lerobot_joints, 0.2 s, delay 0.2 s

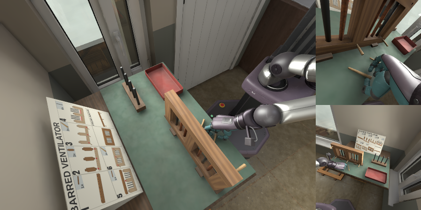R joints -69 57 -80 121 48 30 42, 484 -31 18, 16 6 -99, 34 -94 0, 11, tips 17 29 107, 18 65 108, 7 44 72, -10 41 63, -22 40 57. Torso joints 557. Base. Camera 812 0 707, -33 -42 -85, -72 69 -6
{"j1.pos": -69.4, "j2.pos": 57.4, "j3.pos": -80.1, "j4.pos": 120.9, "j5.pos": 48.2, "j6.pos": 30.2, "j7.pos": 41.8, "grip.pos": 11, "thumb_x.pos": 17.5, "thumb_y.pos": 28.7, "thumb_z.pos": 106.5, "index_x.pos": 17.8, "index_y.pos": 64.7, "index_z.pos": 108.0, "middle_x.pos": 6.7, "middle_y.pos": 43.8, "middle_z.pos": 71.6, "ring_x.pos": -9.7, "ring_y.pos": 41.3, "ring_z.pos": 62.9, "little_x.pos": -21.8, "little_y.pos": 40.0, "little_z.pos": 56.9, "t1.pos": 556.7, "forward.pos": 0.0, "left.pos": 0.0, "turn_left.pos": 0.0}

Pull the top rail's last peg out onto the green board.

{"j1.pos": -75.9, "j2.pos": 64.5, "j3.pos": -93.4, "j4.pos": 111.8, "j5.pos": 39.1, "j6.pos": 48.5, "j7.pos": 55.6, "grip.pos": 11, "thumb_x.pos": 17.0, "thumb_y.pos": 29.2, "thumb_z.pos": 106.7, "index_x.pos": 18.0, "index_y.pos": 65.4, "index_z.pos": 107.5, "middle_x.pos": 6.0, "middle_y.pos": 43.5, "middle_z.pos": 74.5, "ring_x.pos": -9.7, "ring_y.pos": 41.3, "ring_z.pos": 64.6, "little_x.pos": -21.8, "little_y.pos": 39.9, "little_z.pos": 58.7, "t1.pos": 556.6, "forward.pos": -0.2, "left.pos": 0.0, "turn_left.pos": 0.0}
